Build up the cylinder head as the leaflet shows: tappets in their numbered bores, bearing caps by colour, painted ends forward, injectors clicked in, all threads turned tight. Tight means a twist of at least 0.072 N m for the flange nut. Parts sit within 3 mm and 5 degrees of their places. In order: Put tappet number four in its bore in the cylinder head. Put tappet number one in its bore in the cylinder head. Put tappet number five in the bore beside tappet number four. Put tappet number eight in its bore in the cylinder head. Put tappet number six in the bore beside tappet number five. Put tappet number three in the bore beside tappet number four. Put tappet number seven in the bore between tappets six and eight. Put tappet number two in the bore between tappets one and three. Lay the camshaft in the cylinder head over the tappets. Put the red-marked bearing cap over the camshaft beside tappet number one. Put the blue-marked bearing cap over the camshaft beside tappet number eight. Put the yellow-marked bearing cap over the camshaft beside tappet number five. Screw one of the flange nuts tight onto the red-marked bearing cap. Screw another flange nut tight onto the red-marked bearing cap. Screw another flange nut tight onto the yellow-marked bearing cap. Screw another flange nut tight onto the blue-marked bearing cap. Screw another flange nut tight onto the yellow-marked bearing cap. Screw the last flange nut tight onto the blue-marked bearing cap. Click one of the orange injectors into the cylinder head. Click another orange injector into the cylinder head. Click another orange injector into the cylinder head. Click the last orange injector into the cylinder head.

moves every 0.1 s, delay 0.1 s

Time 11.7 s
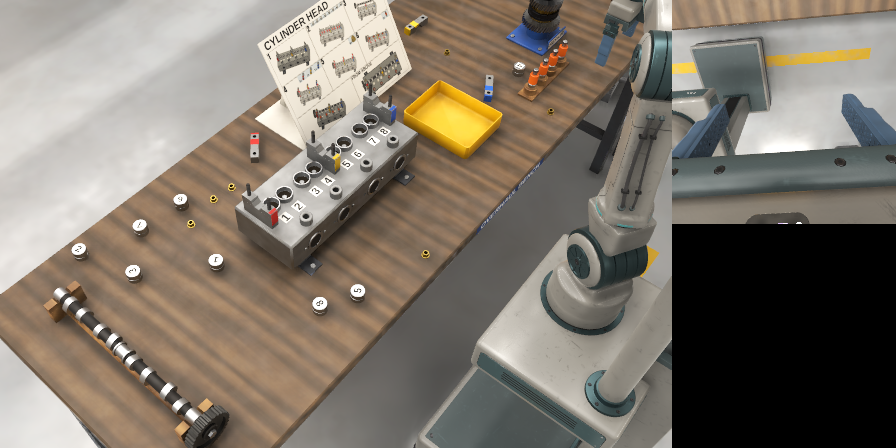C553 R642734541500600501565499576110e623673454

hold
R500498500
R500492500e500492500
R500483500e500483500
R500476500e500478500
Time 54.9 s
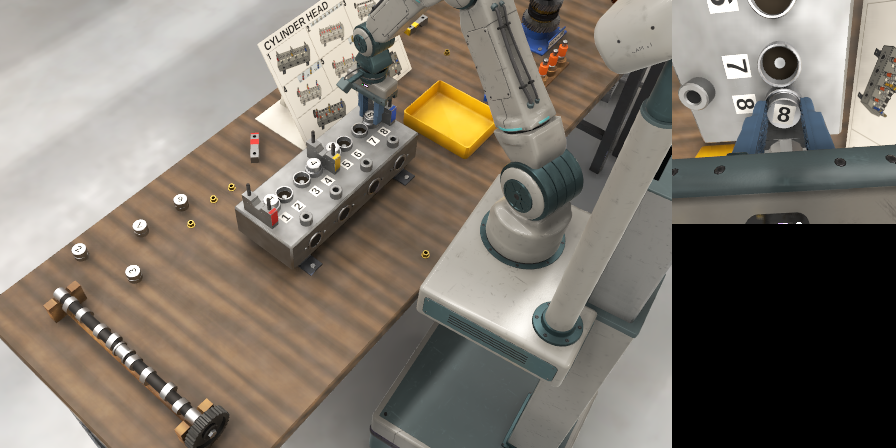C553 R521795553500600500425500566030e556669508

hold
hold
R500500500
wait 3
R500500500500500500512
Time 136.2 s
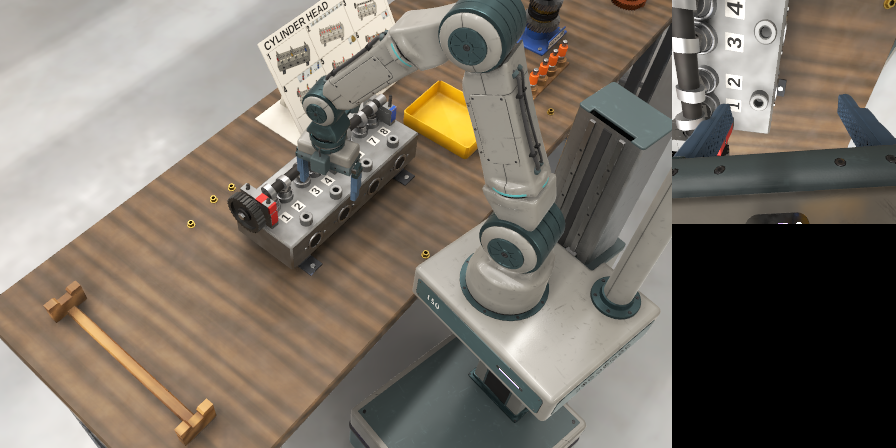C553 R498774482500600500590500456102e552653451

B488499510
R499500501 B494499503
B491499500
B481499500
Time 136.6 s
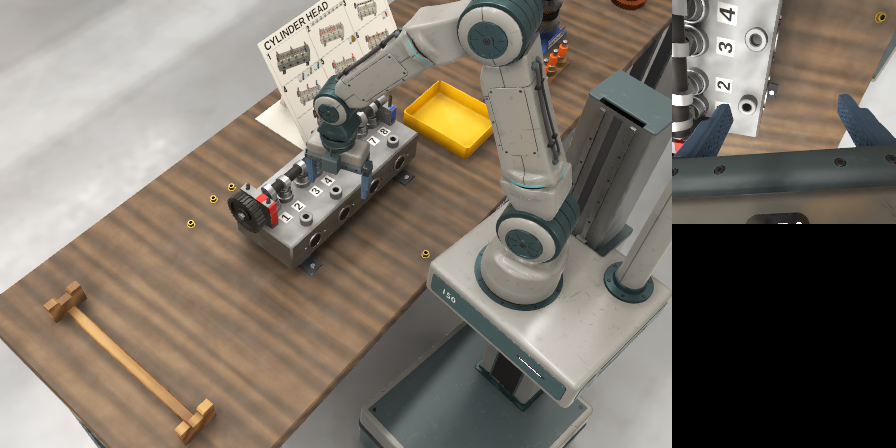C553 R501774482500600500592500460102e558653455

B470499500
B461499498
R501500500 B453500497
B446500496
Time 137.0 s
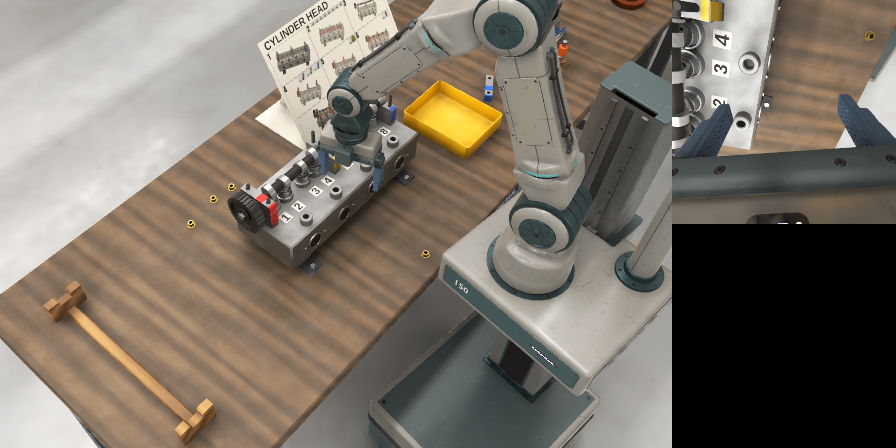C553 R509774489500600500592500461102e565653461

B440500497
B436500498
B432500498
B430500498
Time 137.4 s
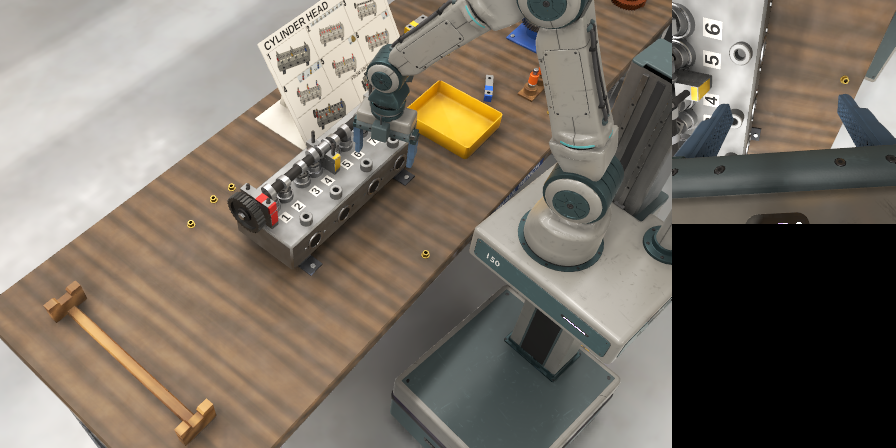C553 R531774508500600500592500460102e589653482

B428500498
B429500498
B430500498
B434500499
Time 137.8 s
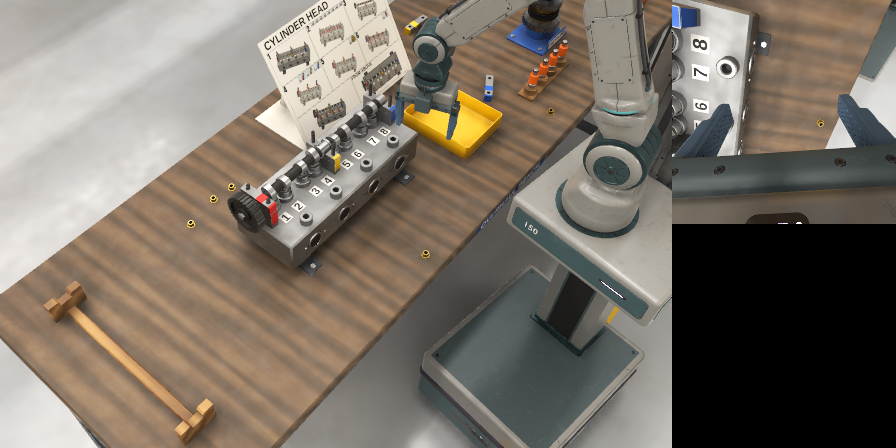C553 R551774525500600500592500460102e606653497

B438501499
B443501499
B449501499
B457500501
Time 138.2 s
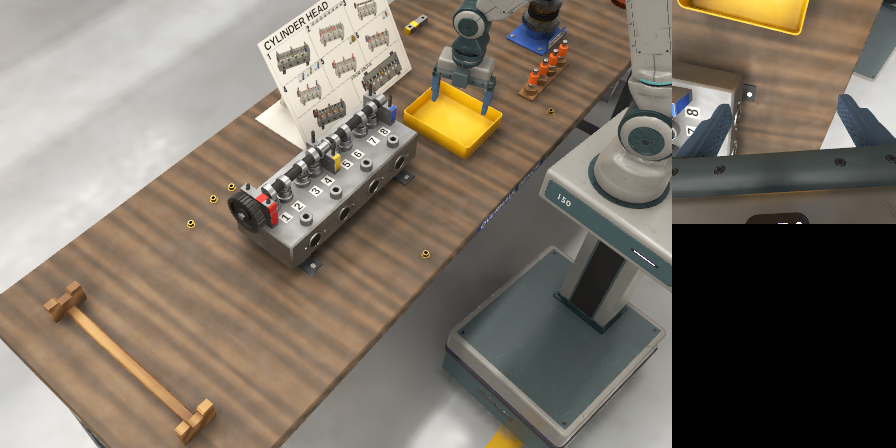C553 R573774545500600500592500460102e630653519

B466500501
B475500501
B484500500
hold
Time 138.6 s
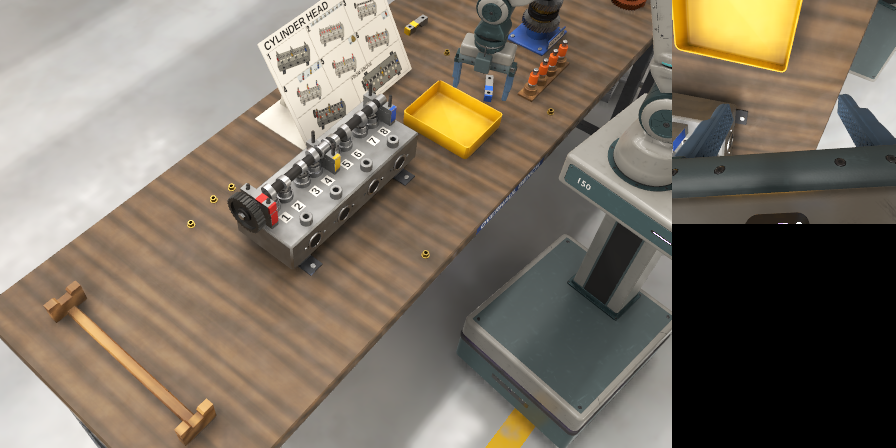C553 R583774554500600500592500460102e639653526

B502500496
B507500488
B512500478
R500500501 B516500469
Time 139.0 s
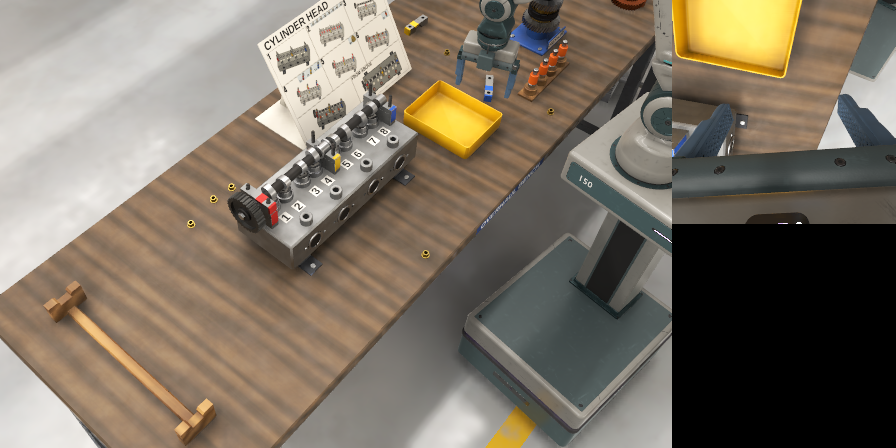C553 R583774555500600500591500459102e638653526

B520500460
B524499451
B528499443
R500500500 B532499437
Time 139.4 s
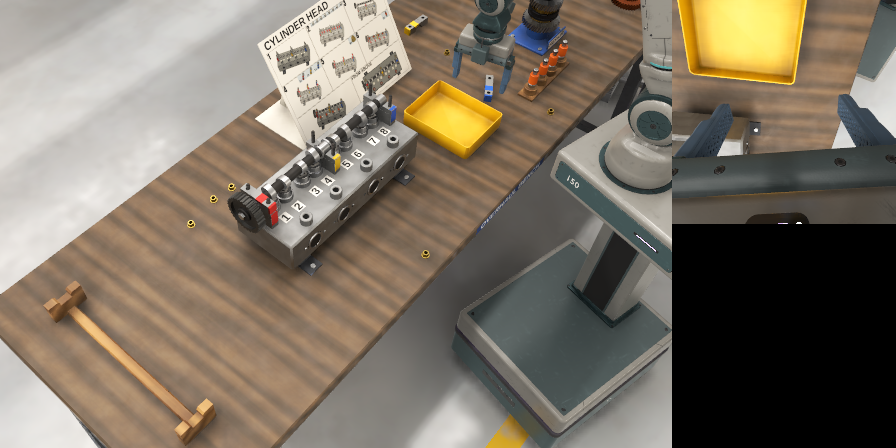C553 R582774562500600500585500447102e631653526

R500500500 B535498432
B538498425
B539497420
B541497418
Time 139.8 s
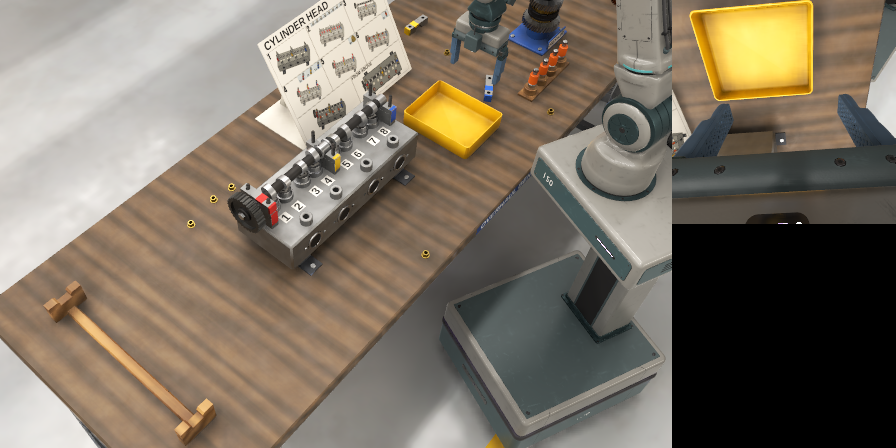C553 R581774571500600500574500433102e624653526

B542497416
R500500501 B543497416
B542497415
B542497416
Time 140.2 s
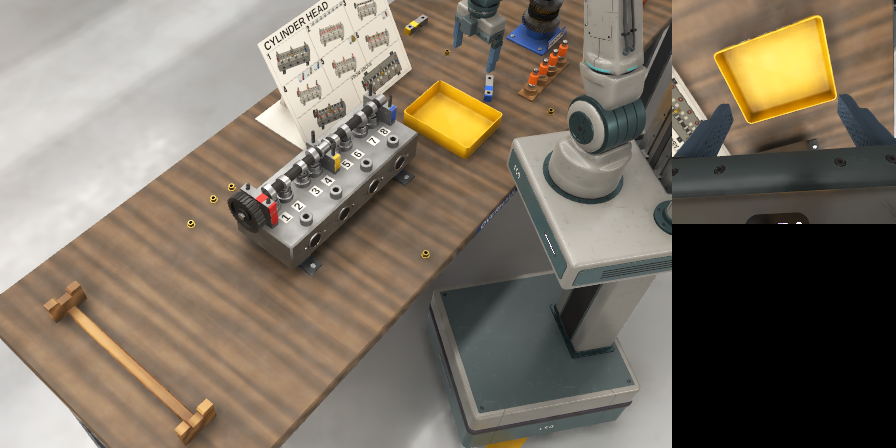C553 R582774583500600500556500417102e613653530

B540497419
B539497422
B537497427
B534497433
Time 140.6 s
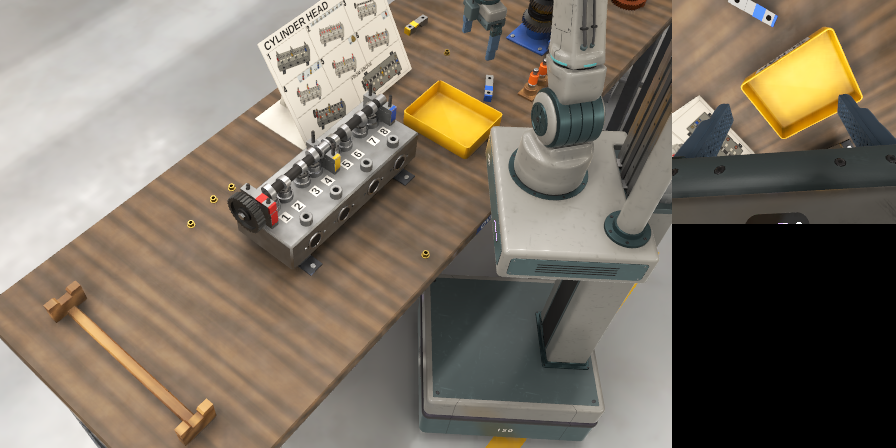C553 R587774597500600500532500405102e602653537

B531498440
B527498447
R500500500 B524498455
B519499462
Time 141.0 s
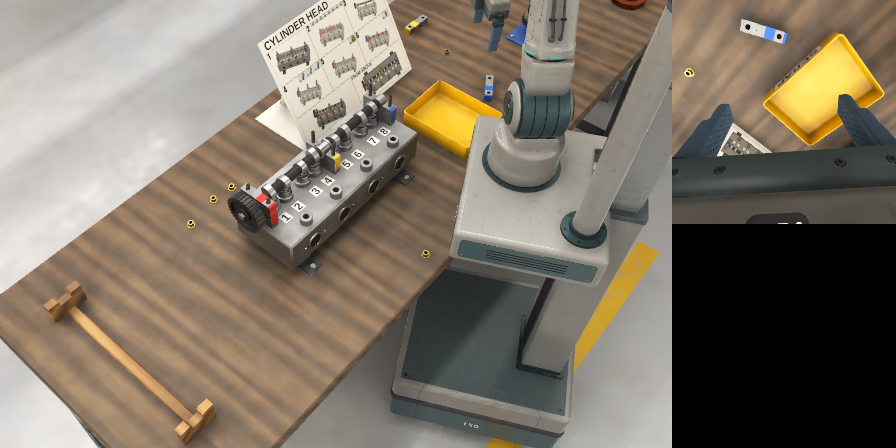C553 R592774604500600500515500401102e597653543

B515499472
R500500499 B510499481
B506499489
R499500500
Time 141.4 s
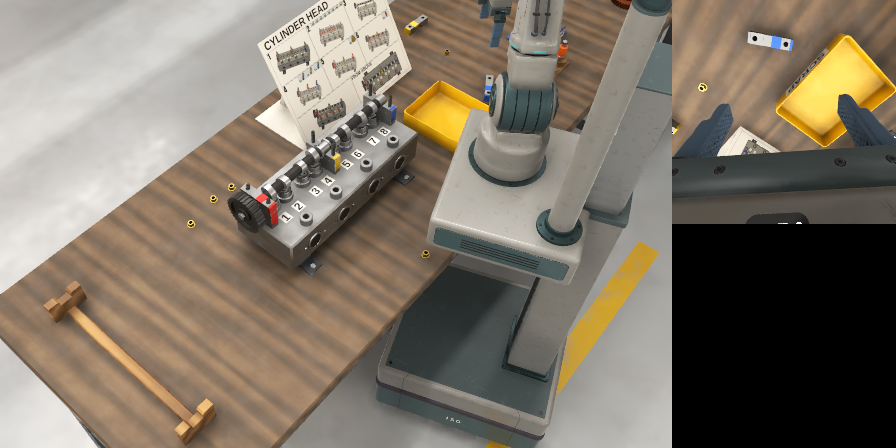C553 R594774607500600500507500400102e595653545

hold
hold
hold
R502503501500502500500 B500500500
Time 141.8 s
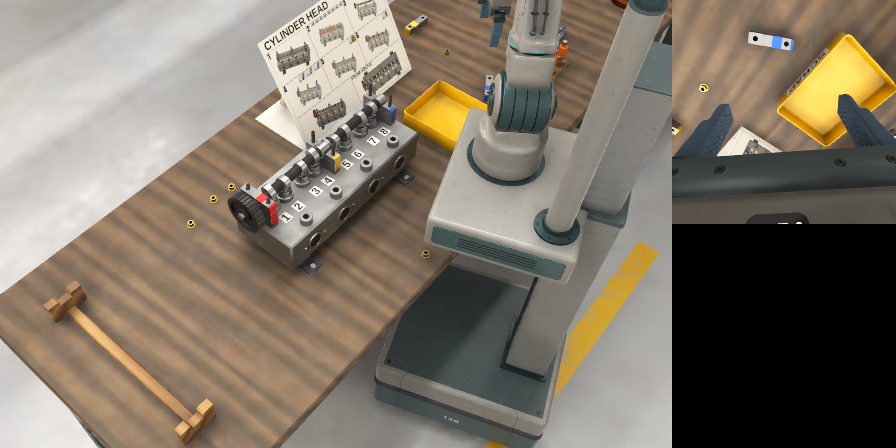C553 R594774607500600500507500400102e595653545

R505508501500504500500
R510523503500507500500
R515538504500509500500
R518548506500509500500
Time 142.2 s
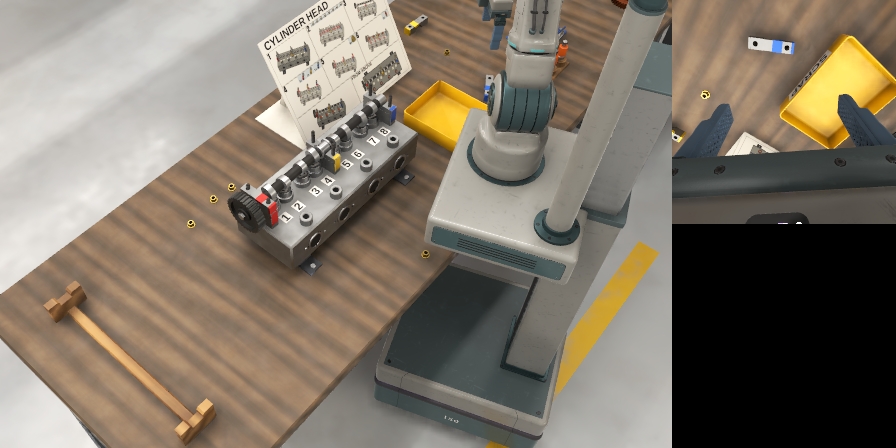C553 R597781608500600500500500400102e596657552

R518551506500509500500
R517551505501509500500
R516549504501509500500
R514543504500508500500
